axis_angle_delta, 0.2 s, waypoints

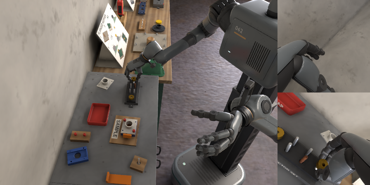R 387 -450 965, 0 0 -100, 86 -51 0, 22, tips 17 27 123, 25 65 124, 6 65 125, -13 42 57. L 553 190 1356, 83 -55 -7, -55 -82 -13, 96, tips 17 13 122, 29 -106 123, 6 -107 125, -18 -107 121. Base. Camera 902 435 1890, -37 -59 -71, -86 52 1

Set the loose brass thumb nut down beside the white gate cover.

right position: 0.0 0.0 1.2; rotation: -0.14 0.16 -0.98 0.1; gripper: 0.6; thumb: 0.2 1.6 -0.4; index: 0.0 -0.6 -0.2; middle: 0.0 -0.9 -0.3; ring: 0.0 0.0 0.0
left position: 0.0 0.0 0.0
base: 0.0 0.0 0.0
